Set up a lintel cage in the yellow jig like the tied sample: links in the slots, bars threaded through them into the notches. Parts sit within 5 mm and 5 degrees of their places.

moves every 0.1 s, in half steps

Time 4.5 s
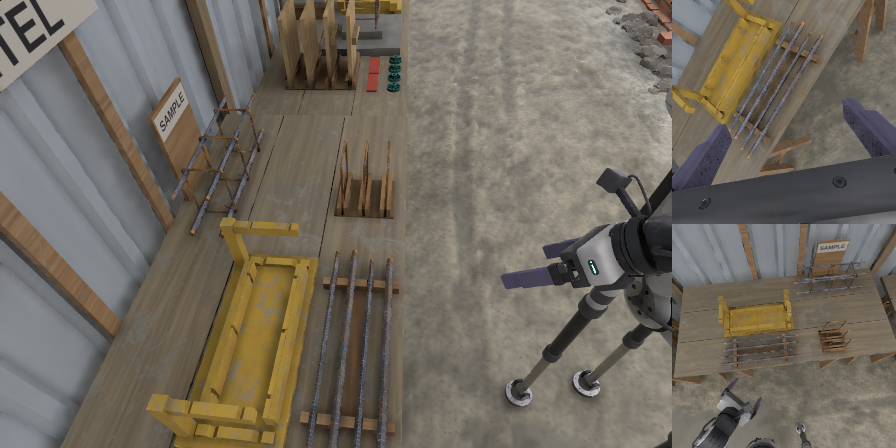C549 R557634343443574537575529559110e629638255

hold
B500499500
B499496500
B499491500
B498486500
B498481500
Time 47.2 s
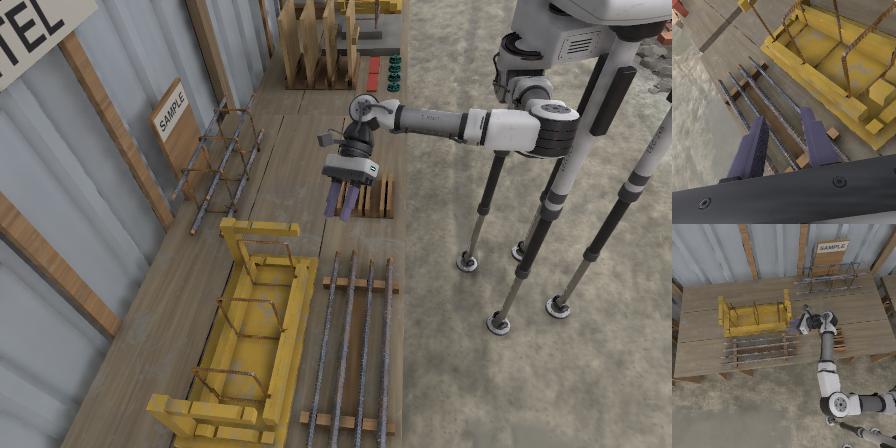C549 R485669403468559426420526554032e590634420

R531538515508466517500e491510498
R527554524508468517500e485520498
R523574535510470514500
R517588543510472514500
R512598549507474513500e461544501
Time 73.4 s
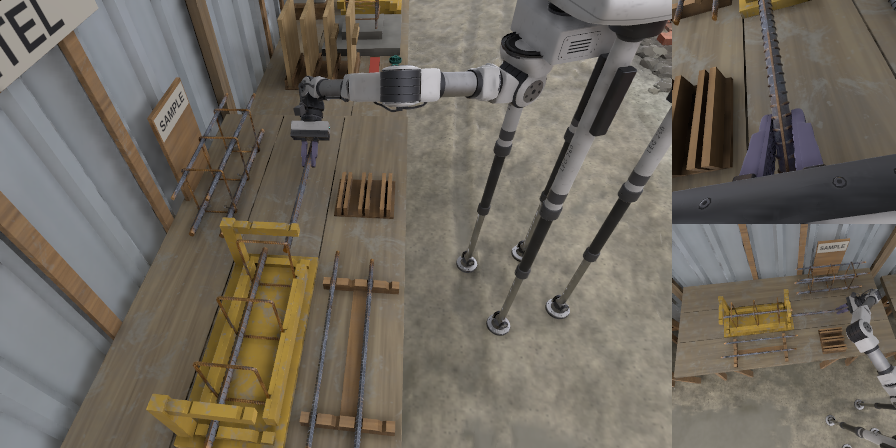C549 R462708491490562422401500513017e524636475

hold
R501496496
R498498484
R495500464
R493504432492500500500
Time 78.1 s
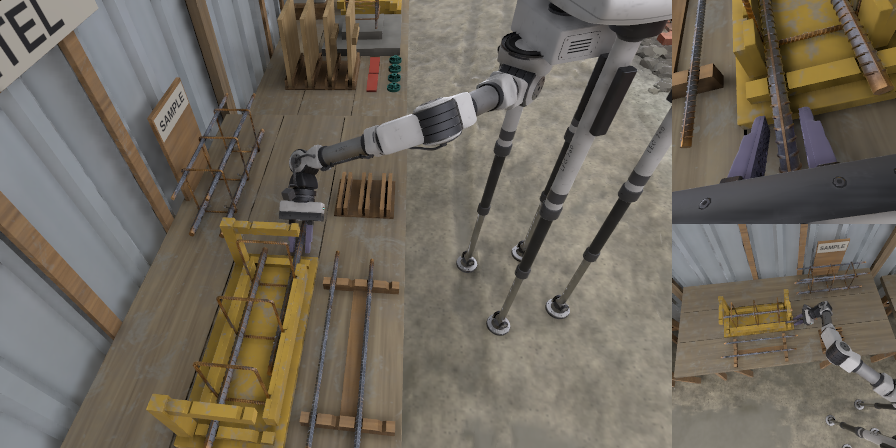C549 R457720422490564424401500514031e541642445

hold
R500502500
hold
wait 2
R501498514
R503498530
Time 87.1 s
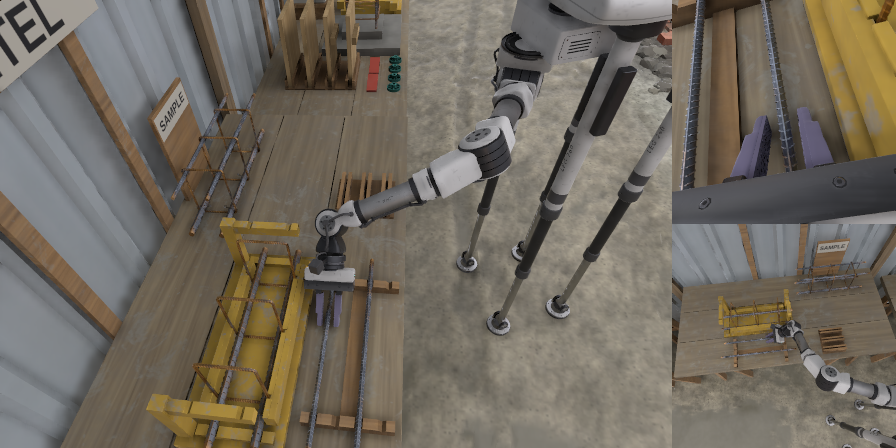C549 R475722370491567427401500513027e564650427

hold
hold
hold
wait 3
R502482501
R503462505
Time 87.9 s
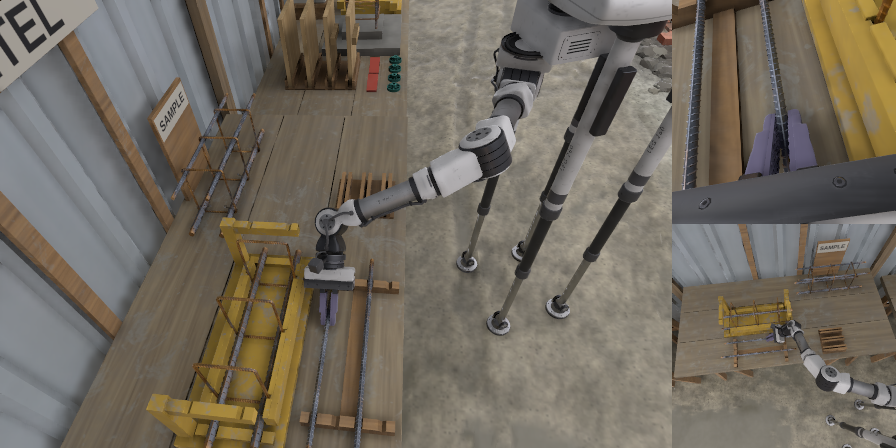C549 R476721370491568427401501513010e564649427

R502432518
R505418538500500500500
R510420564502500500500e519434503
R513434585504500499500e520438505
R517446601504500501500e518442508
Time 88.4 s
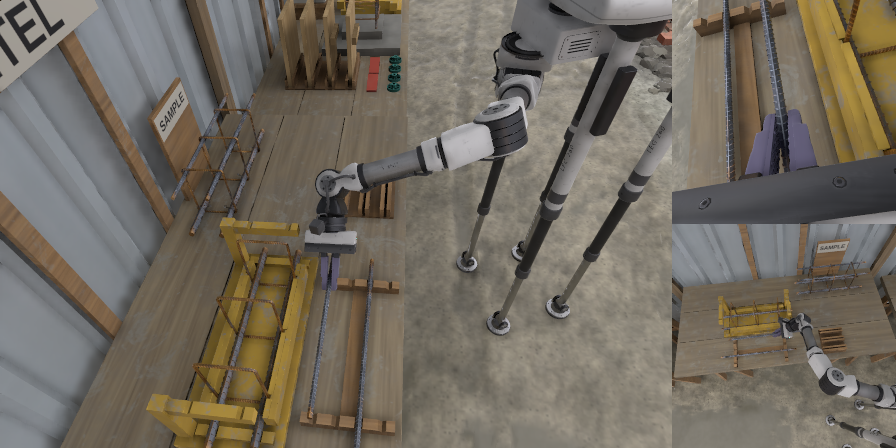C549 R478703385491570429401500513010e569636427

R516452607504500501500e516452508
R519452609506500499500e515474502
R517454609506500499500e513498495
R514454608506500499500e507506494
R513454608506500499500
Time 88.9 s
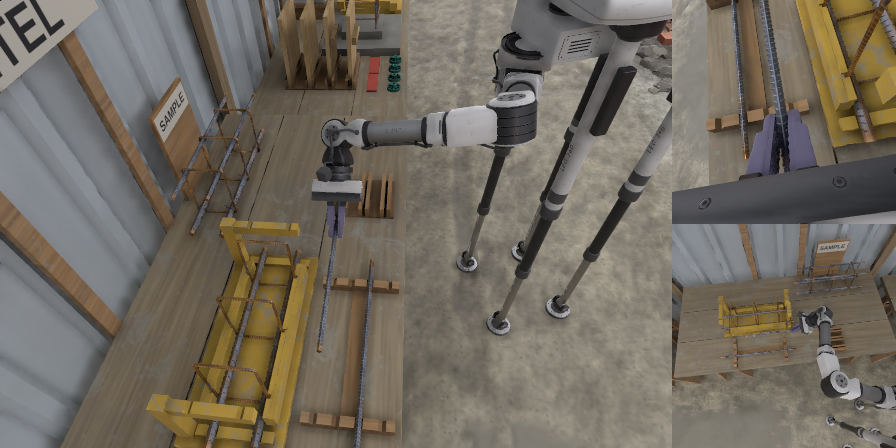C549 R482692410491573432401500513010e573630427

R509454611506500499500
R507454612504500501500
R503456613504500501500
R501456611506500499500
R499456612506500499500
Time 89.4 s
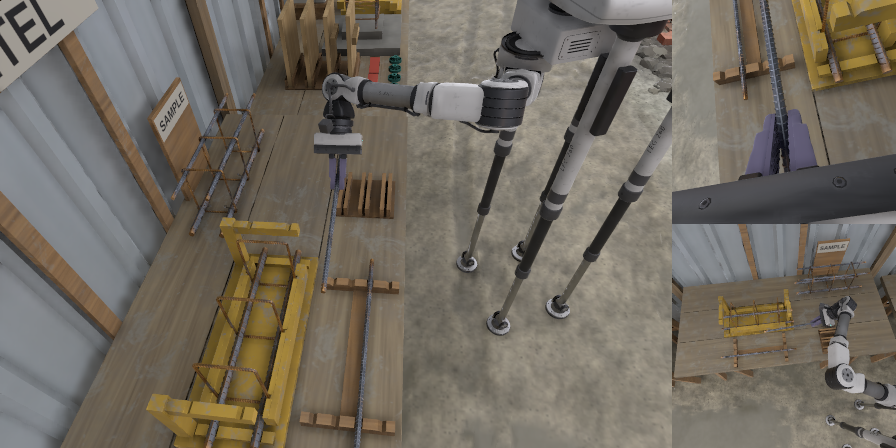C549 R485680441492577437401500512010e568624432

R496456614504500499500
R492458615504502499500
R489460614506502499500
R482462612506500500500
R473464608504500501500
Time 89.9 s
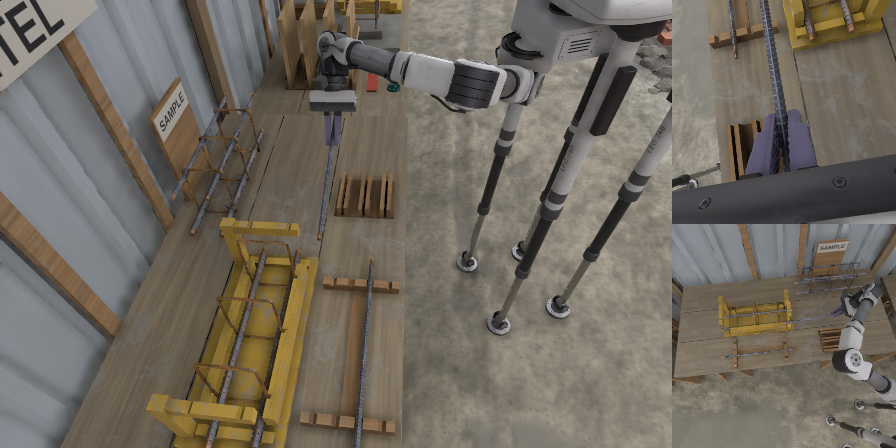C549 R482669470493580441401500512010e555619443

R452468596504500501500e437482571
R430472581
R407482558502502500500
R396492536502502500500
R388498515
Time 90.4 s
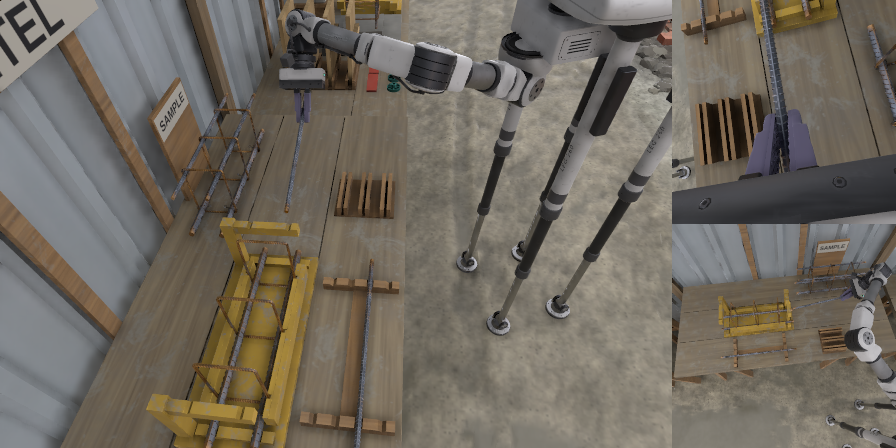C549 R461665486494582444401501512010e538619462

R394500504500500502500
R415500498
R444500498
R472500497
hold
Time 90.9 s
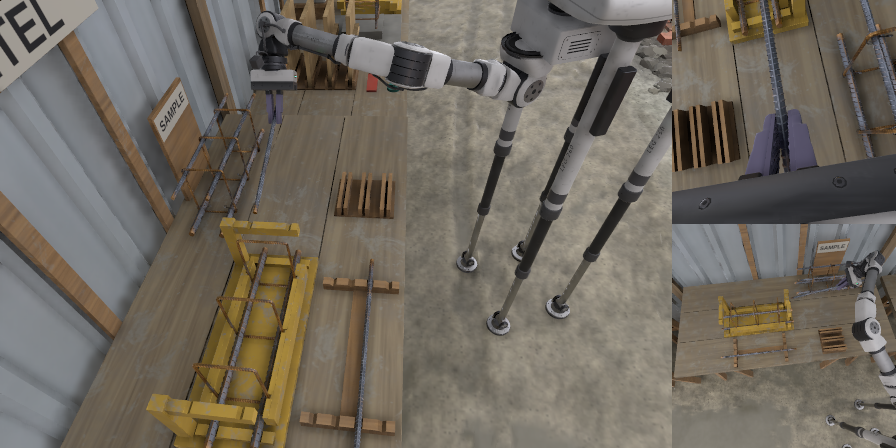C549 R445665487493583444401500513010e528624476

hold
R500498500
R500498498
R498502482
R497508462
R493514438
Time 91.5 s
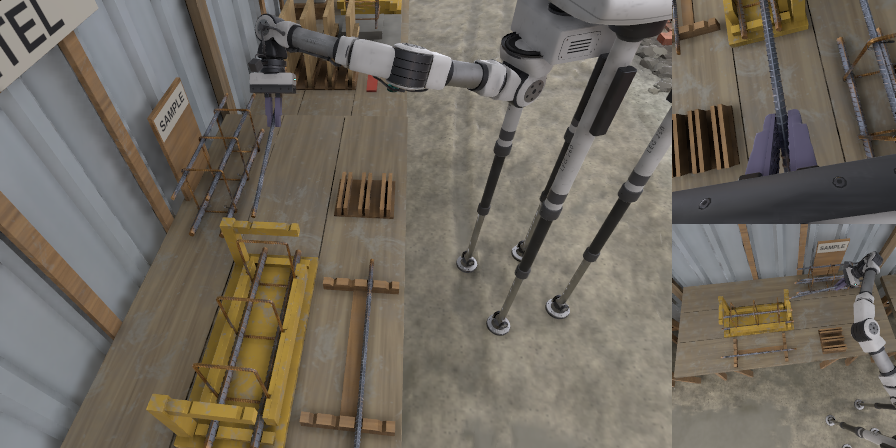C549 R444666483493583444401500513010e528625474

R493518421
R490522412498500500500
R490522412
R490524410496500501500
R489524408494500501500
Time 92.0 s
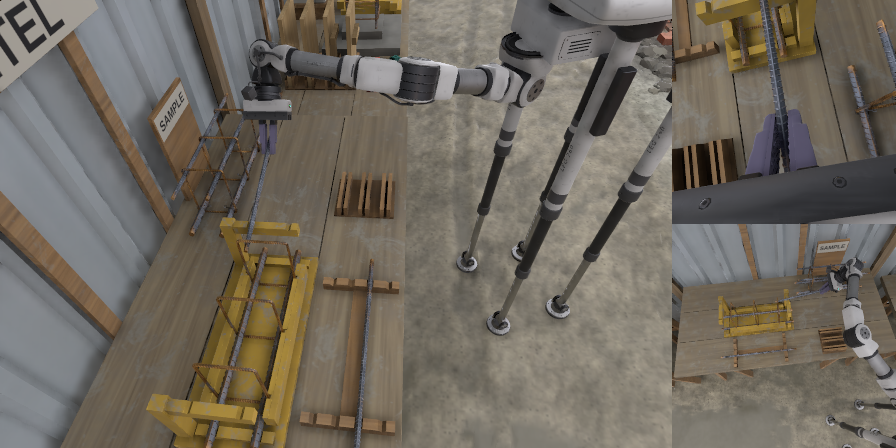C549 R441672461493582444401500513010e531628465

R489524408494500500500
R490524412494500500500
R489524416492500502500
R490520420492500502500
R492518428492500502500
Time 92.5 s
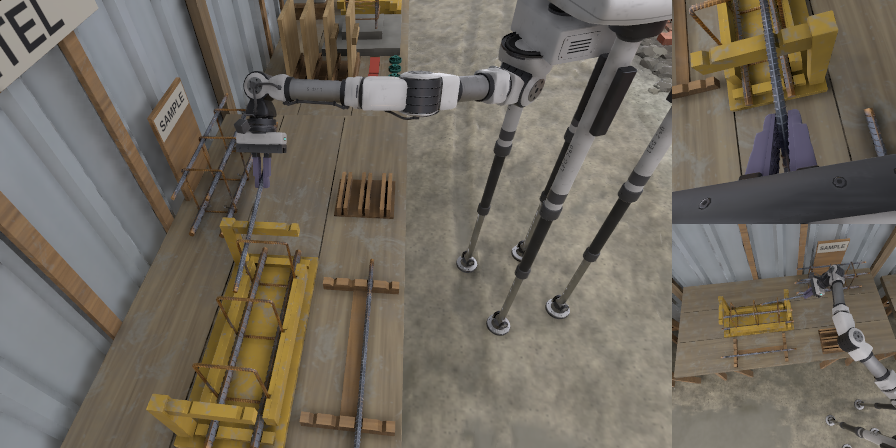C549 R438679439492579440401500513010e533633460

R492516434492500500500
R493512446492500500500
R494508458492500502500
R499504478
R500498492
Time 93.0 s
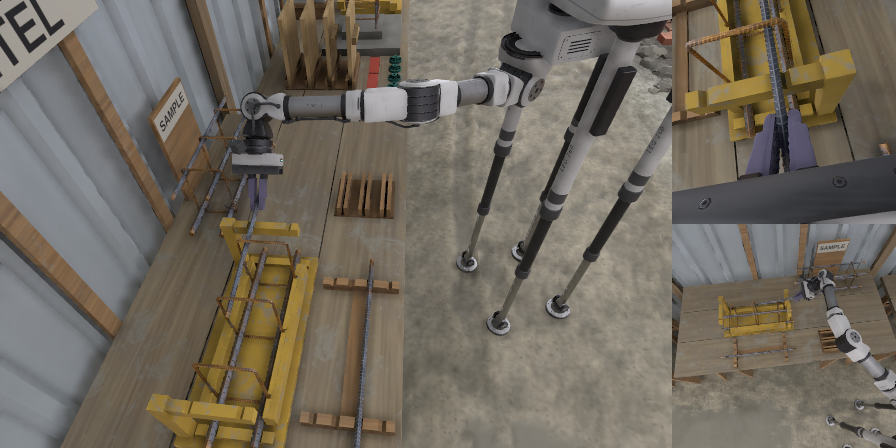C549 R437683426491576435401500513010e532637459

hold
hold
hold
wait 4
R496498499496500499500
R493502498494500500500
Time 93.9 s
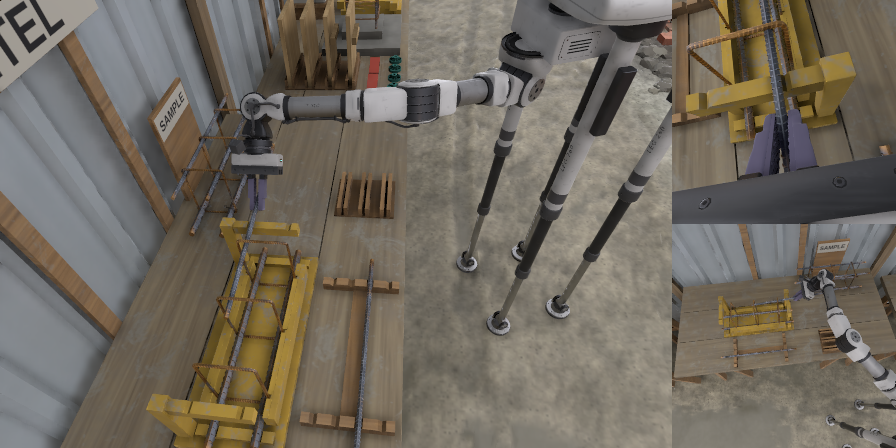C549 R436682426491575435401500513010e532637459

R491504496492500502500
R493506496490500502500
R495504497490500500500
R498504499492500500500
R498504499494500501500
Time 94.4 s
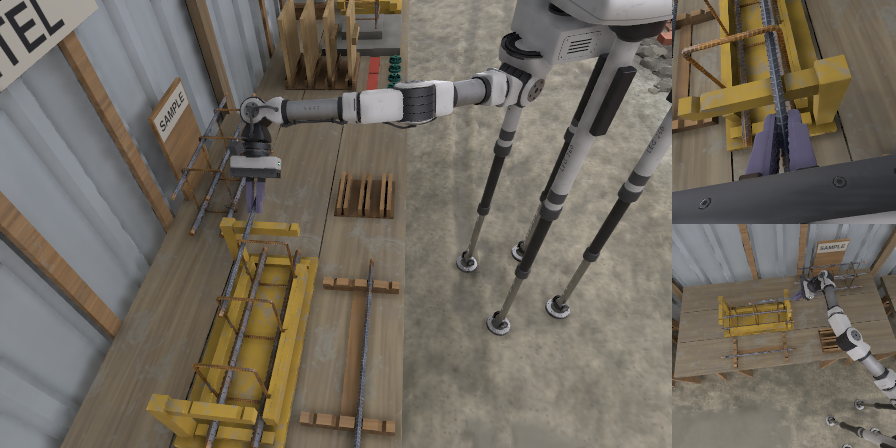C549 R435684425491570430401501513010e530639461

R500506498494500501500
R500504498494500501500
R498504500494500501500
hold
hold
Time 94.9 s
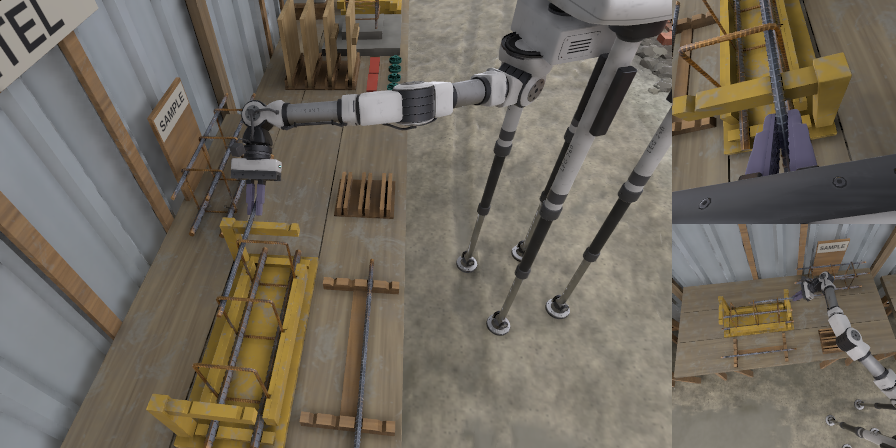C549 R434686425490568427401500513010e530640461

R500496500498500500500
hold
R500498500500500500514
hold
hold
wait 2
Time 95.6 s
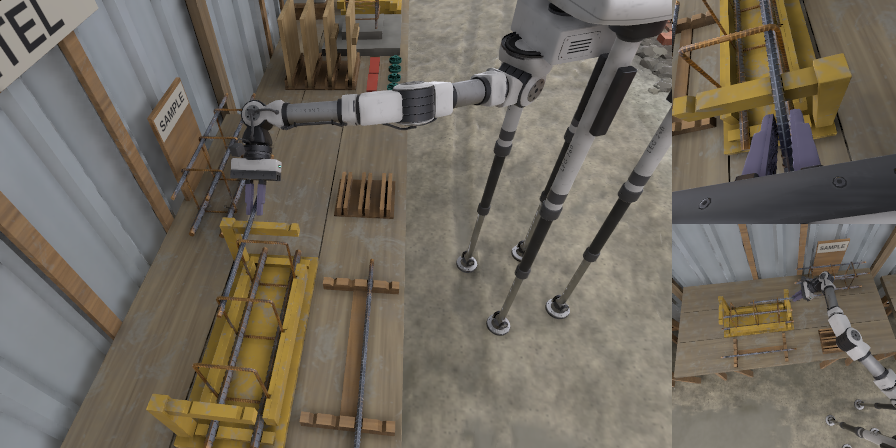C549 R434685424490568427401500513021e530639461

hold
R500502502
R503500514
R505500530498500500500
R507498554
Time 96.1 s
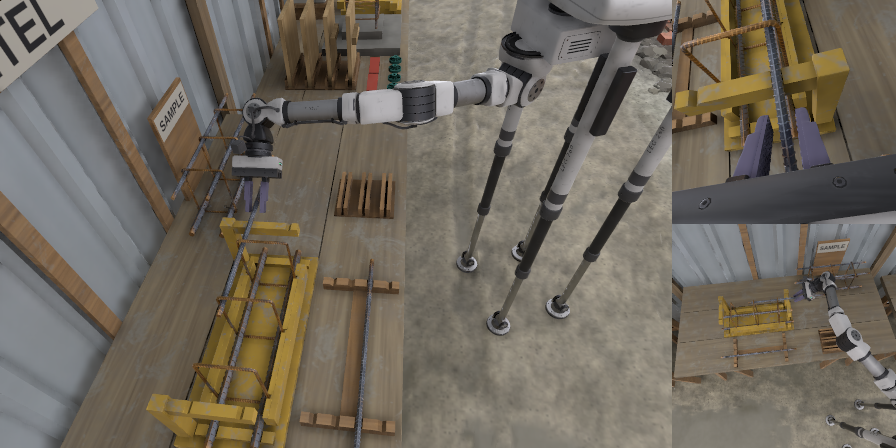C549 R435685427490567427401500513024e530639461

R509498576498500499500
R511496592
R512496598498500500500
R512496598
R512498598
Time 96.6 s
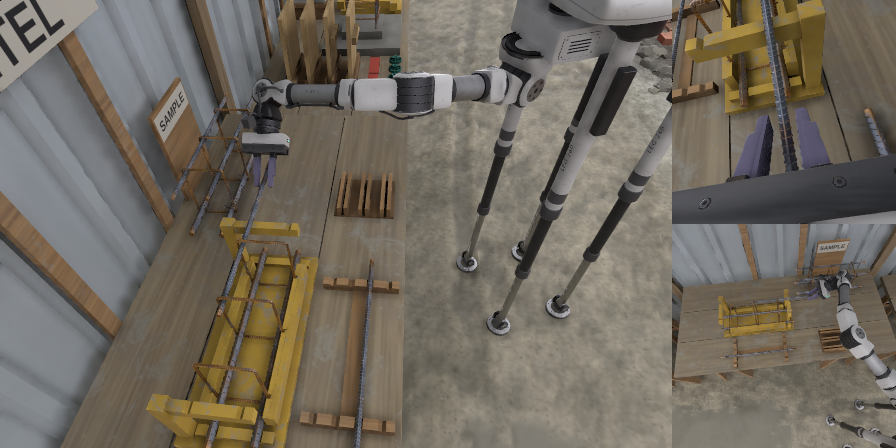C549 R438684450490566426401500514024e529635465

R512498596498500499500
R511498586
R508498566
R506498542500498500500
R503500520
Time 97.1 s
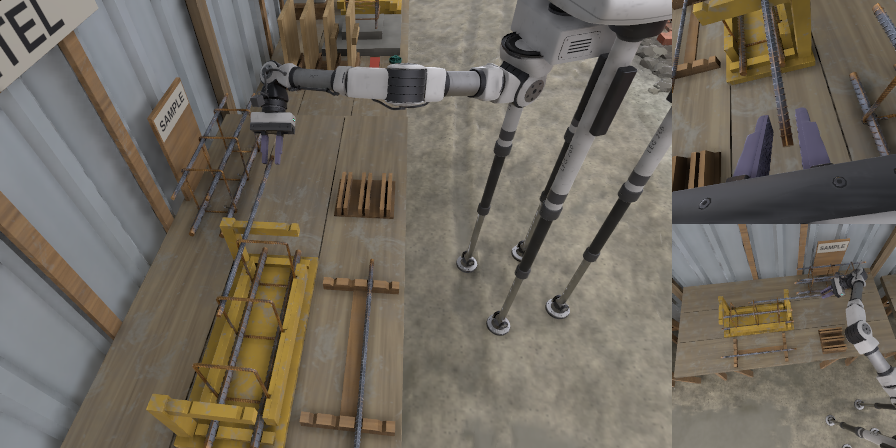C549 R441684469490565425401500513024e526634472

R500500508500500500500
hold
hold
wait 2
R500502498
hold
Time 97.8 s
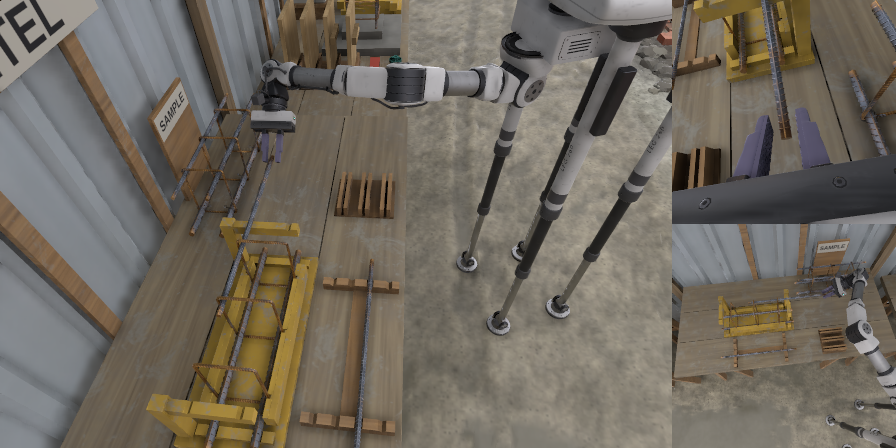C549 R441684470490565425401500513024e526634473

hold
hold
R500500500500500500476
hold
hold
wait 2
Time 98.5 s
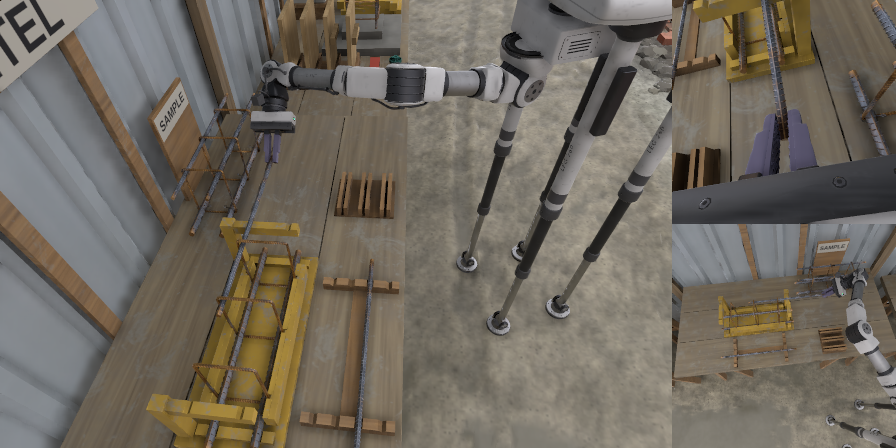C549 R441684470490565425401500513010e526634473

hold
R500500498
R498500484
R495500464
R493500438
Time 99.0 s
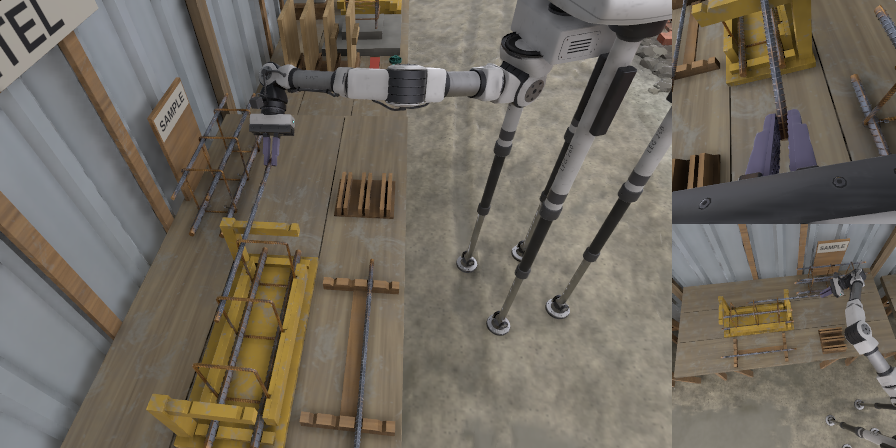C549 R440684466490565425401500513010e526634471

R490500420
R491500414
R490500418
R492502426
R491502432
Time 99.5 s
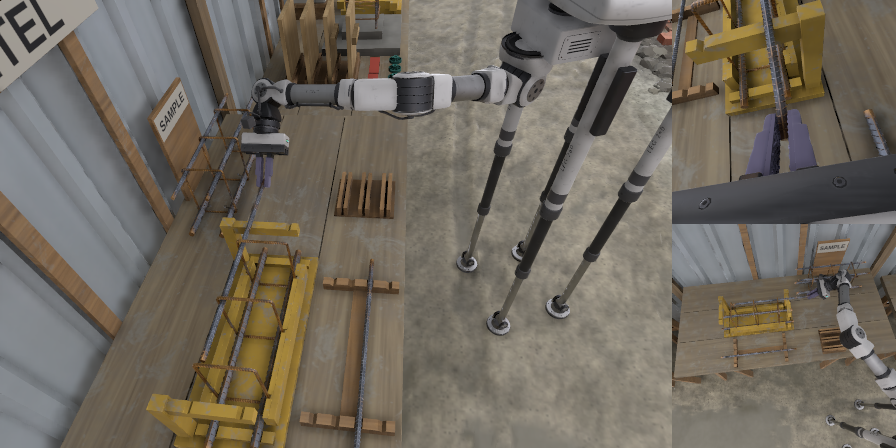C549 R437684446490566425401500514010e529635465

R493504438
R493504440
R494504442
R494506444
R493506448
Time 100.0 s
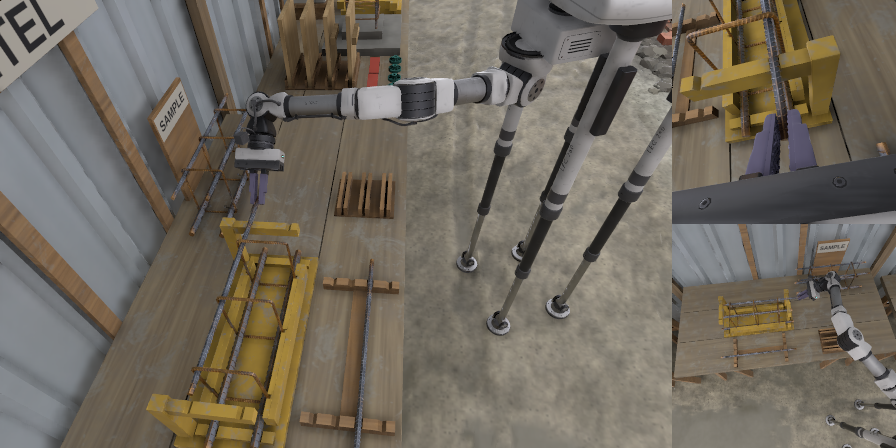C549 R435684431490565425401500514010e530637462

R494504452
R495504454
R496502458
R497502464
R497502472
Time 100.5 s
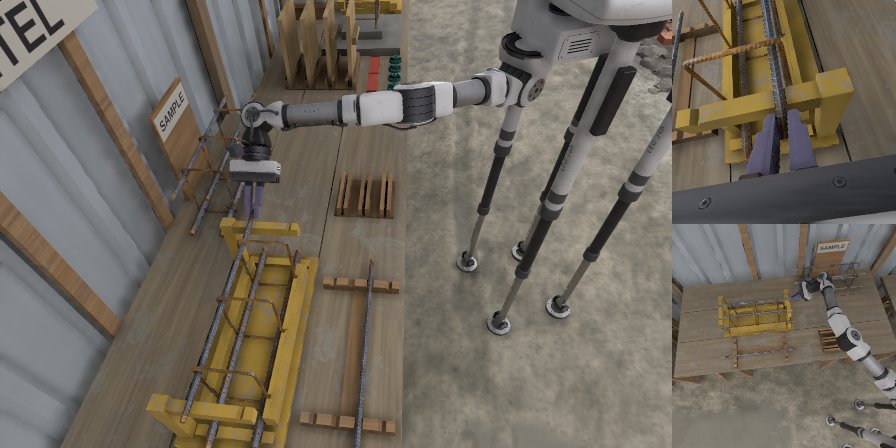C549 R434684421490566425401500513010e530640461

R500502484
hold
hold
R500500500500500500500
hold
hold
hold
R500500500
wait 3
R500500500500500500514
hold
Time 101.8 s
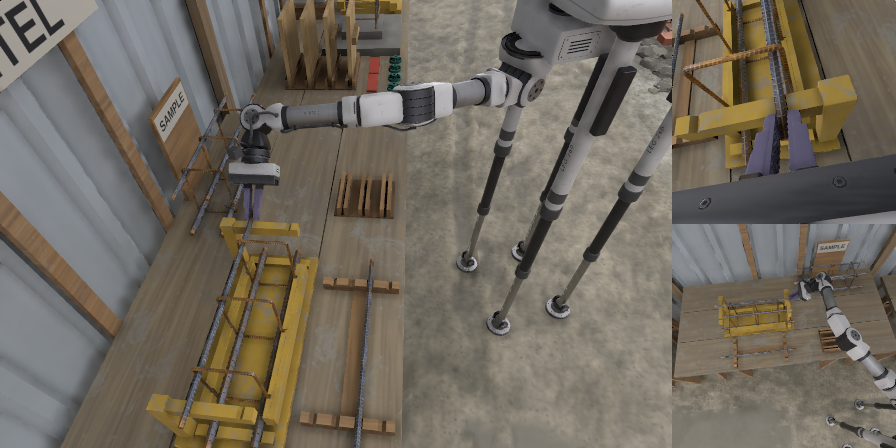C549 R434684419490566425401500513010e530640461

hold
hold
hold
hold
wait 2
R503494514498500500500
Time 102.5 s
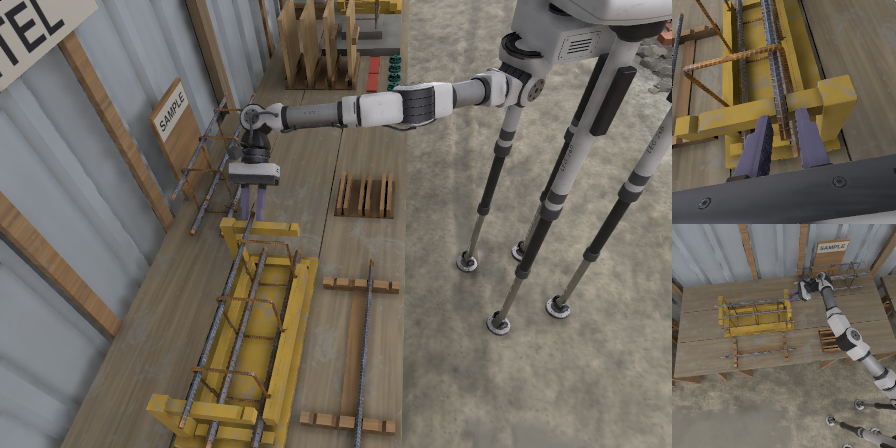C549 R434684419490566425401500513024e530640461

R505486530
R512476547
R522474554500498500504
R538484546
R555500530501500498500
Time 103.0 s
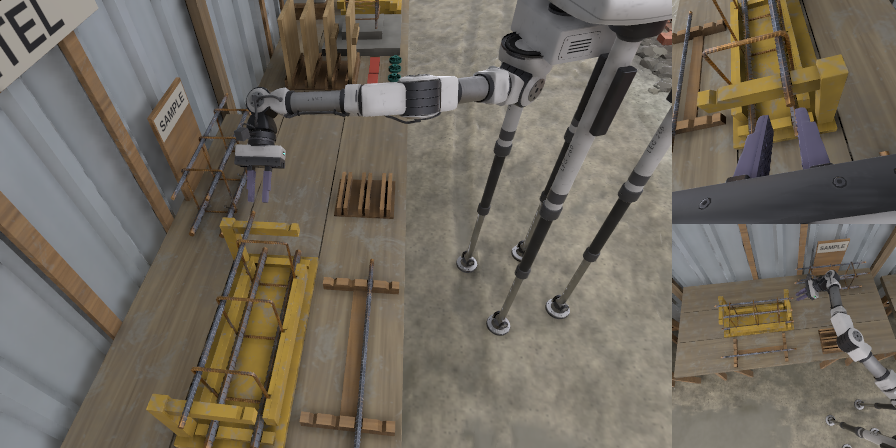C549 R438679430490565425401500513024e533634459

R574516506
R588530490504500499500
R596538480
R598540480504500499500
R598542478
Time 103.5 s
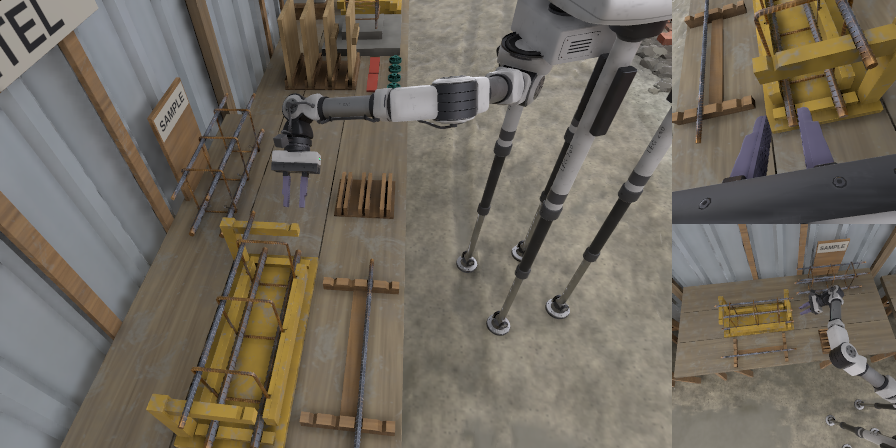C549 R460686429490566426401500514028e550627443

R597544476e575516436
R596544472e577524438
R596544470504500499500e578514448
R596544470
R593544469
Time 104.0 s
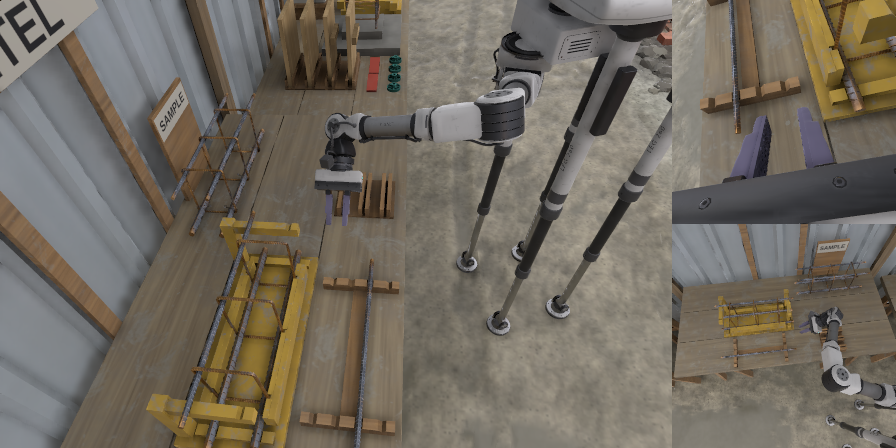C549 R485697421489567427401500514028e570629428

R587544470
R580542472
R563532478
R542520485
R521510493
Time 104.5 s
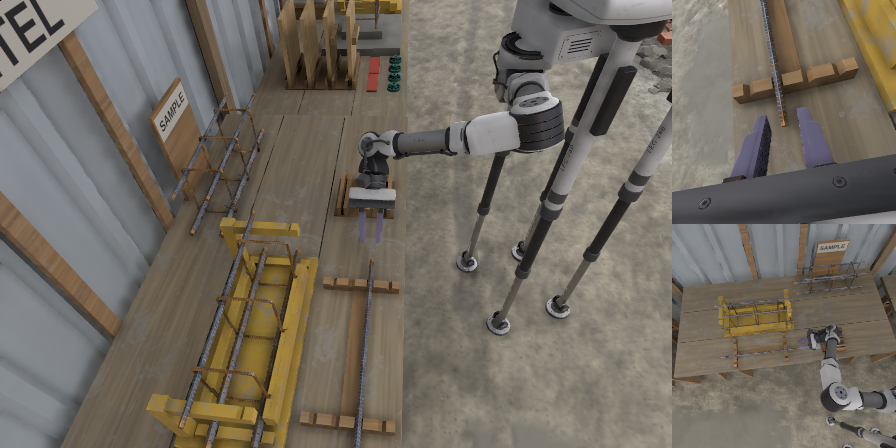C549 R503706415490567427401500514028e585630423

hold
hold
hold
R498502484
R496506466
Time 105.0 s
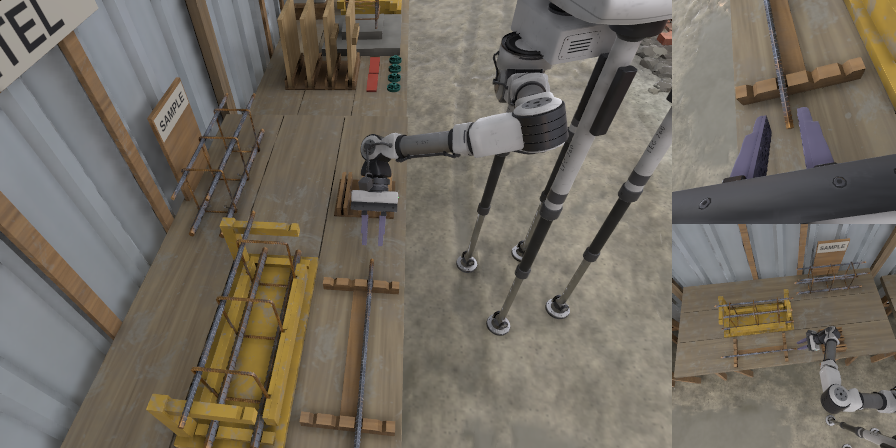C549 R504707413490568427401500514028e586631422

R493510438500498500500
R490514418
R488516402
R489518398498500500500
R490518393e505518495
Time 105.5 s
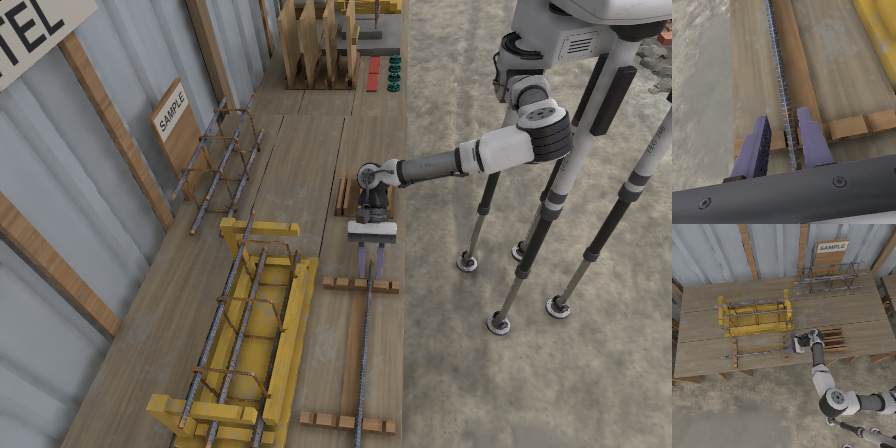C549 R501711390491567427401500513028e588635420

R488518396
R489526398
R488534404500500500500
R490538420
R491534440
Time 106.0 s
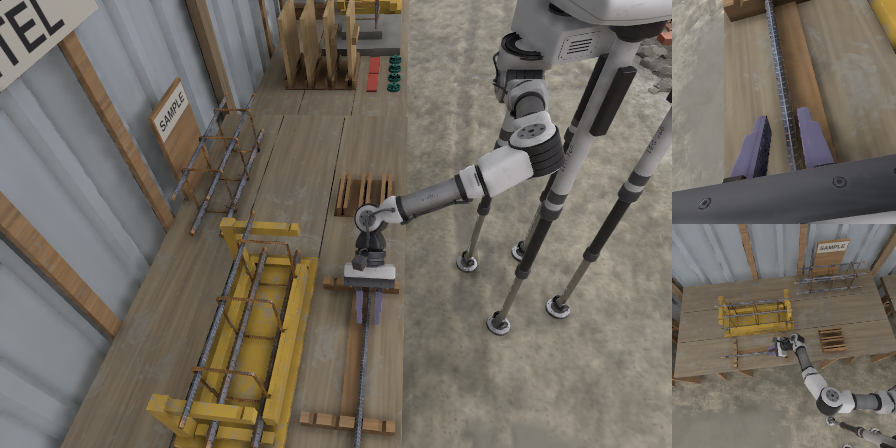C549 R498719366491567427401500512028e587643419

R494528460
R498520476
R499510488
hold
hold
R500500502500500500472
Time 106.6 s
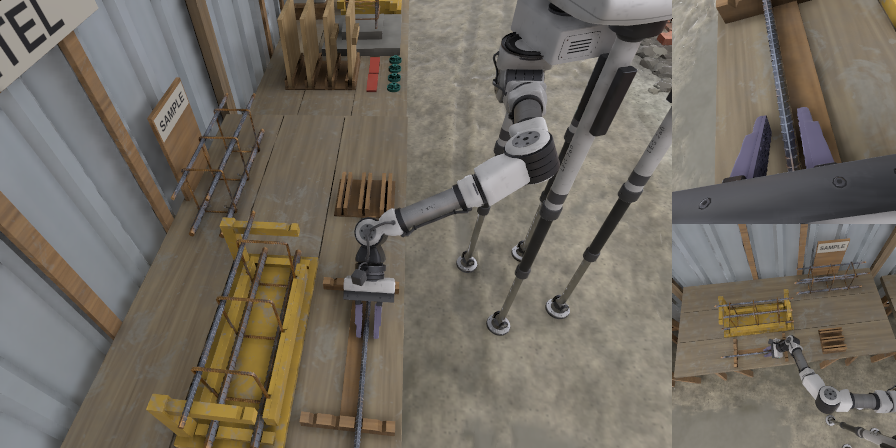C549 R498722362491567426401500513028e585647419

hold
R500500500
hold
hold
hold
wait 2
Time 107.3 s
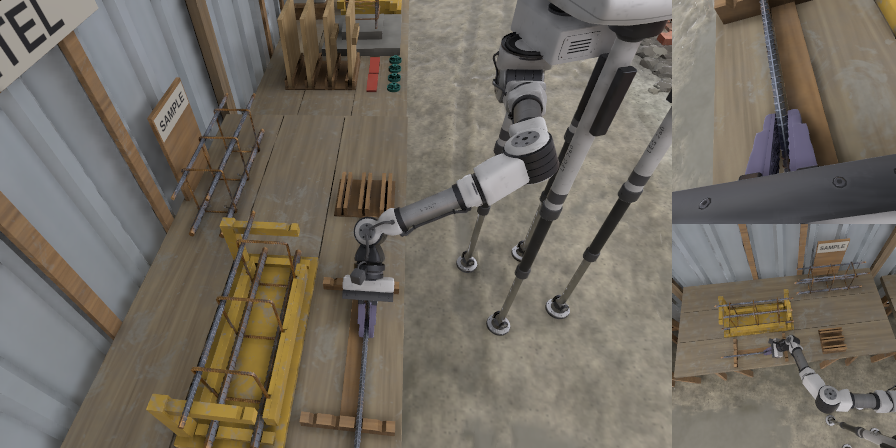C549 R497722362490567426401500513010e585647419

R504486501
R505466505
R502438516
R500424533
R498426558500500500500e511442510
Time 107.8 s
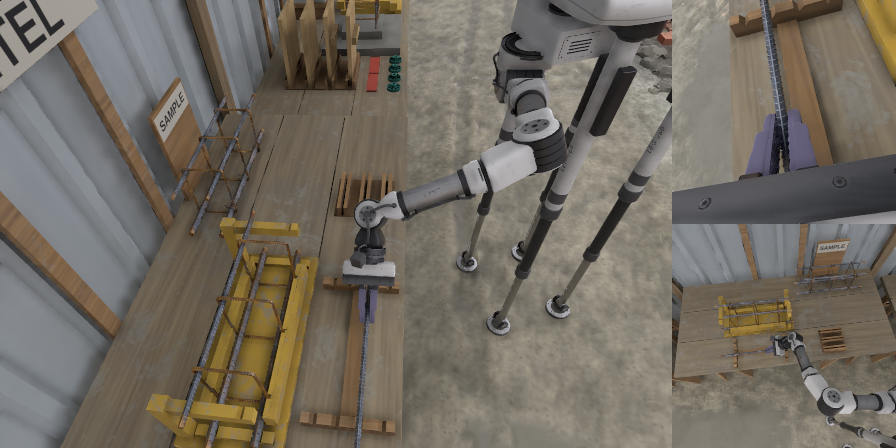C549 R498712365491568427401500513010e587641419

R499438581502500500500e509442512
R497450596504500499500
R498456601504500499500
R497458606504500501500e505488503
R497458606504500501500e502496501
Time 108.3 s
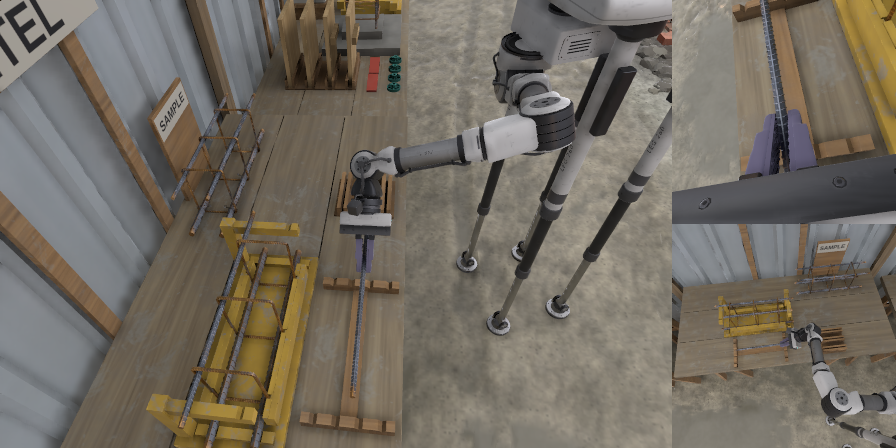C549 R498697392491570430401500512010e589630422

R497460606506500499500e493494504
R496458606506500499500e486502501
R494460607506500499500e478504503
R491462605504500499500
R487460606504502499500
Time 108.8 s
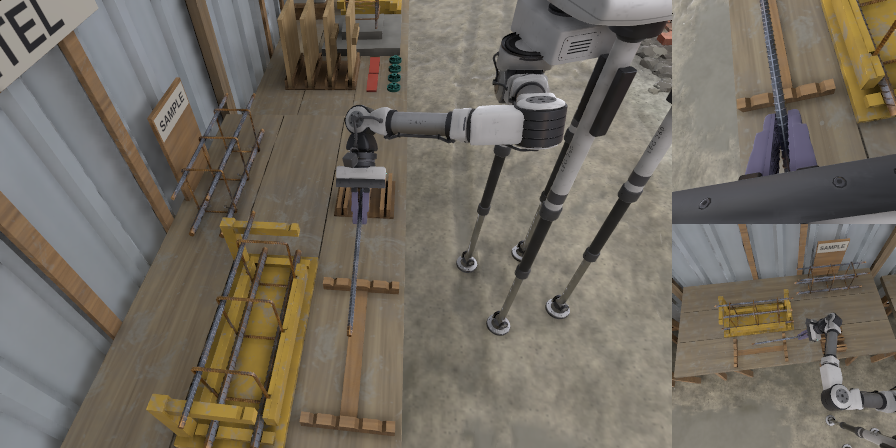C549 R497687419492574433401501512010e585630423

R485460607504502501500
R483462607504500501500
R479462606504500499500
R477462605504500499500e439472536
R475464605504500501500e440468542
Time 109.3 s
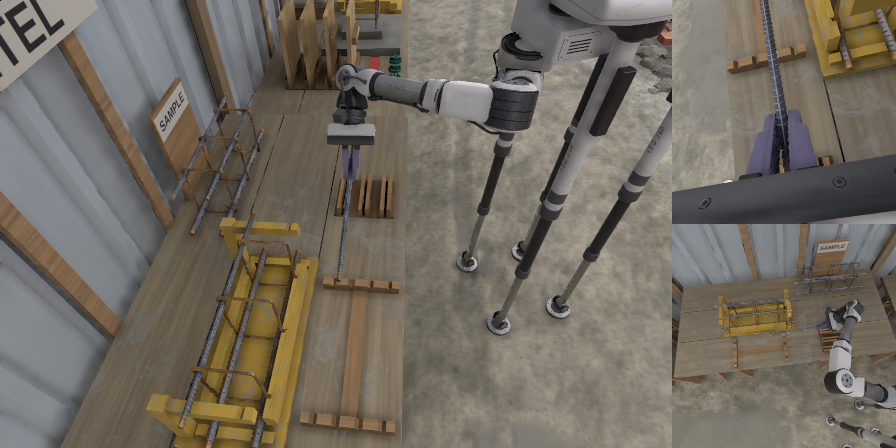C549 R492678446493577437401500512010e572624430

R473464606504500501500
R470464604504502499500
R467464601504502499500
R463466600504500501500
R449470595504500501500
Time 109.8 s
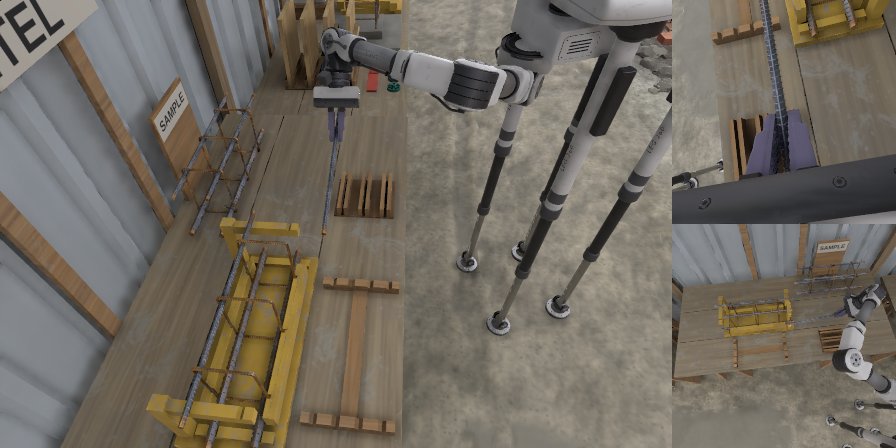C549 R484669473493580440401500512010e555619443

R436474584504502499500
R422482561504502499500
R417488539504500501500
R430494517
R450498504
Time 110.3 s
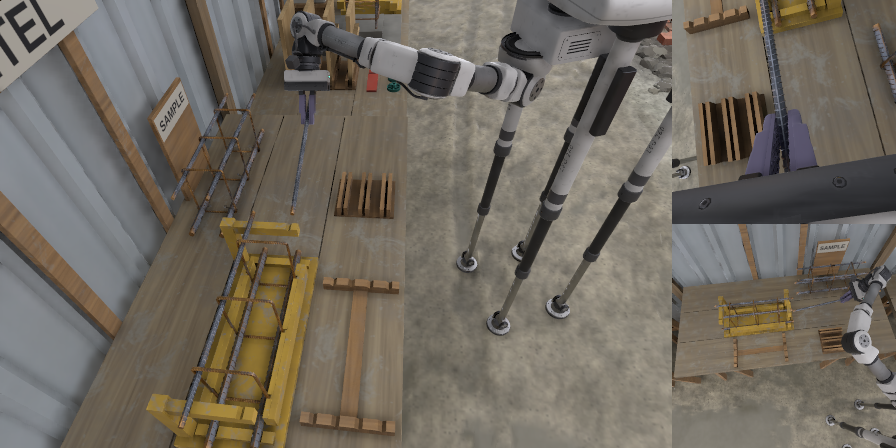C549 R465666485493582443401500512010e539620459

R474500496
hold
R500498498
hold
R500498498
R499502486
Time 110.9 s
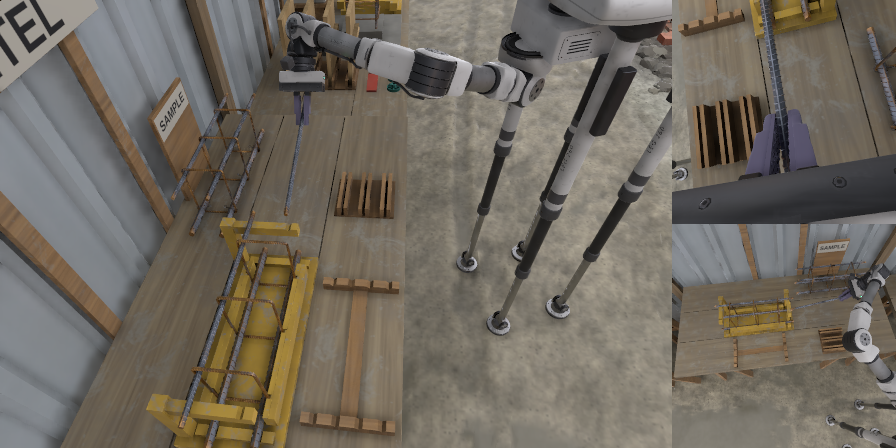C549 R463666484493582443401500513010e538621460

R498504467
R495510446
R493514432
R493516423498500500500
R493516421
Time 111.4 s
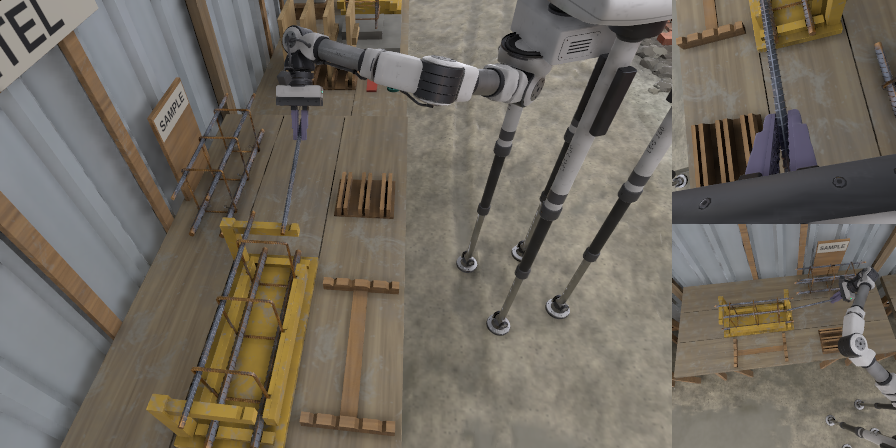C549 R462669471493582443401500513010e542623454

R492518419
R490520418496500499500
R490522418494500500500
R490522420494500501500
R492522419494500501500
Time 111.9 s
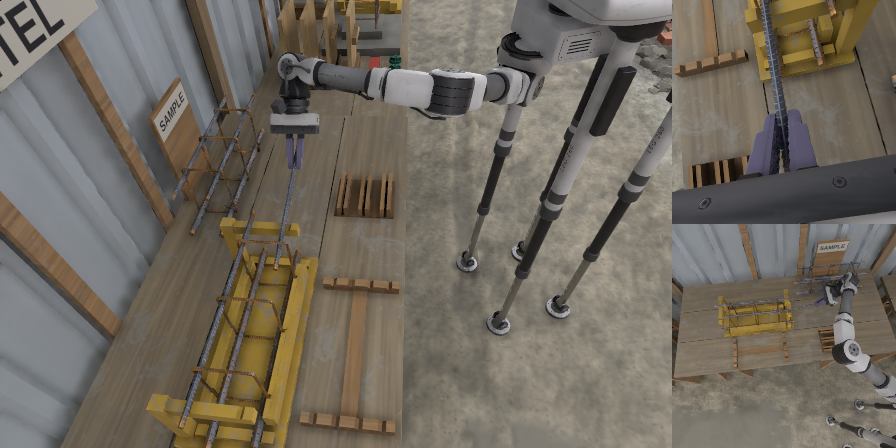C549 R459674452493581442401500513010e546626447

R491520424494500501500
R490518426494500500500
R491516432494500500500
R493514438492500502500
R494512444492500502500
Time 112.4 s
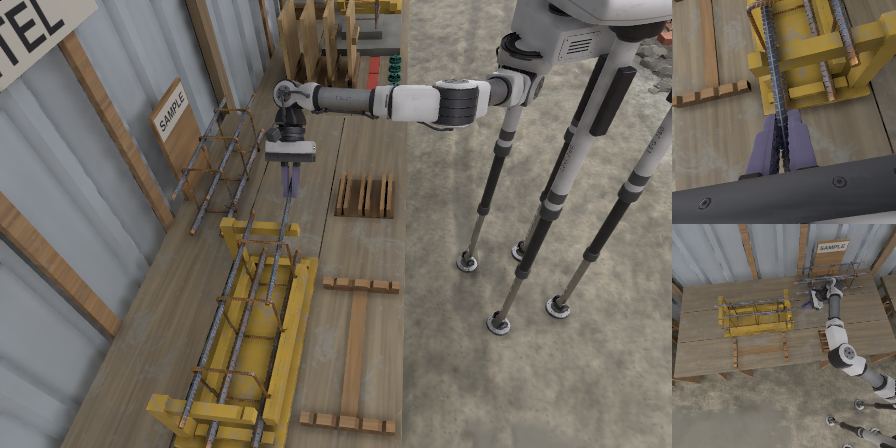C549 R456680431492578438401500513010e548630443

R495510454492500502500
R496506466
R498502482496500501500
R500498494
hold
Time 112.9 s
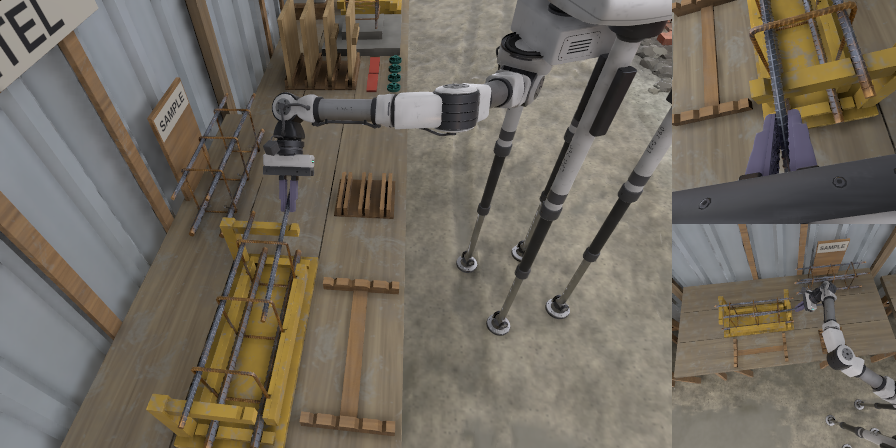C549 R455682423491575435401500513010e549631442

hold
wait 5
R502500500496500501500
R505502497492500502500
R507504494492500500500
R509504494492500500500
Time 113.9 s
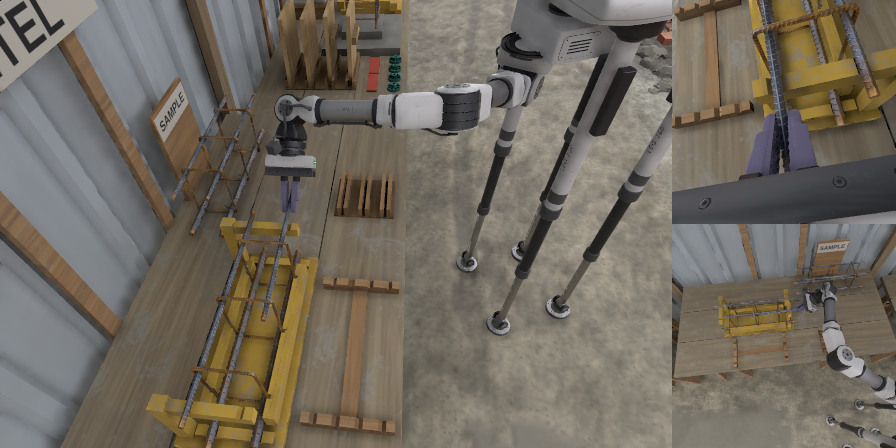C549 R456683422491573432401500513010e549631441

R505506497492500500500
R503504497492500502500
R502504500492500502500
R502504500492500502500
R501504498494500500500
